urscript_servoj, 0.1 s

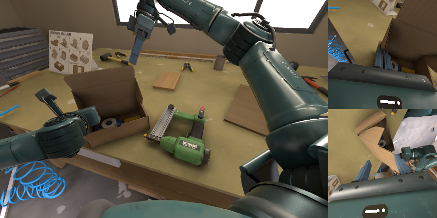R joints 108 29 -83 58 -56 99 -37, 545 -132 274, -10 49 -87, -96 19 22, 66. L joints 82 31 -89 125 -162 94 94, 512 76 134, 91 2 -42, 4 -100 5, 2. Torso joints 281. Base. Head -26 40. Camera 106 -37 419, 69 -33 -64, -43 -90 0
servoj([1.8772, 0.5025, -1.4448, 1.0124, -0.9824, 1.7335, -0.6407]) # right
rq_move(102) # right
servoj([1.4345, 0.5486, -1.5607, 2.1811, -2.8353, 1.6487, 1.6410]) # left
rq_move(250) # left
set_torso([0.281])
set_base([0.000, 0.000, 0.0000])
set_head([-0.4491, 0.7000])

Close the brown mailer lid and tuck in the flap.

servoj([1.8547, 0.3057, -1.4210, 0.8164, -0.9760, 1.7595, -0.7724]) # right
servoj([1.4326, 0.5520, -1.5572, 2.1712, -2.8163, 1.6370, 1.6355]) # left
rq_move(255) # left
set_base([0.000, 0.000, 0.0003])
set_head([-0.4476, 0.7004])
